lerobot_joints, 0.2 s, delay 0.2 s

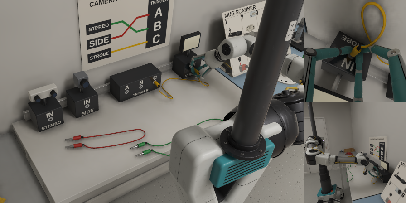R joints 55 64 -60 70 -102 41 87, 725 -468 45, 64 6 -77, -9 100 0, 7, tips 0 -12 197, 8 2 198, 4 8 195. Torso joints 369. Camera -354 414 995, 65 -41 -64, -48 -88 7
{"j1.pos": 54.5, "j2.pos": 64.0, "j3.pos": -60.3, "j4.pos": 70.5, "j5.pos": -101.6, "j6.pos": 41.0, "j7.pos": 87.2, "grip.pos": 4, "thumb_x.pos": 0.0, "thumb_y.pos": -12.2, "thumb_z.pos": 196.9, "index_x.pos": 8.4, "index_y.pos": 2.4, "index_z.pos": 198.2, "middle_x.pos": 4.3, "middle_y.pos": 7.5, "middle_z.pos": 194.5, "t1.pos": 369.3}

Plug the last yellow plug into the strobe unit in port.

{"j1.pos": 55.2, "j2.pos": 62.5, "j3.pos": -60.2, "j4.pos": 68.9, "j5.pos": -101.6, "j6.pos": 40.9, "j7.pos": 86.3, "grip.pos": 28, "thumb_x.pos": 0.0, "thumb_y.pos": 19.4, "thumb_z.pos": 182.9, "index_x.pos": -30.9, "index_y.pos": -17.6, "index_z.pos": 174.6, "middle_x.pos": 32.3, "middle_y.pos": -18.5, "middle_z.pos": 174.5, "t1.pos": 369.4}
